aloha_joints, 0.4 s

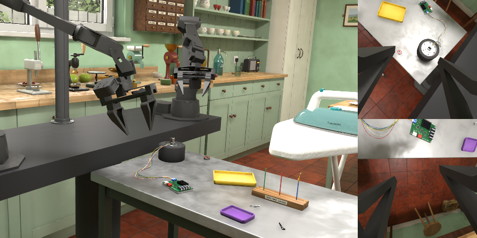R joints 38 1 111 -7 50 119, 389 -236 168, 29 11 -95, 93 21 31, 66. L joints 49 -18 132 17 23 156, 291 170 215, 37 -59 -72, -86 -50 -3, 66. Camera 1019 -964 391, -56 81 -20, 82 58 5
[0.856, -0.314, 2.309, 0.293, 0.395, 2.717, 1.00, 0.666, 0.026, 1.944, -0.123, 0.874, 2.070, 1.00]

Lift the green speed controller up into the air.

[0.856, -0.314, 2.309, 0.293, 0.395, 2.717, 1.00, 0.805, 0.287, 1.752, -0.368, 0.935, 1.798, 1.00]
